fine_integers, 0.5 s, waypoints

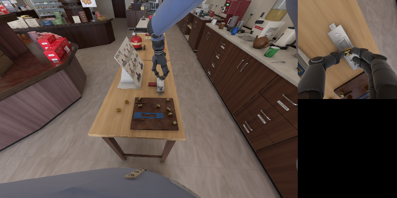R 795 125 910, 5 -12 -99, -37 -92 10, 21, tips 0 -20 176, 15 21 177, -15 26 178. Camera 132 22 1368, 65 19 -74, 28 -96 0
79509,12475,91036,29732,-5674,1121,2137,0,-2011,17624,1517,2122,17676,-1517,2630,17786

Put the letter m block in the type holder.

81591,13324,90156,30089,-2574,1033,690,0,-1462,17416,1517,1302,17392,-1517,2663,17796
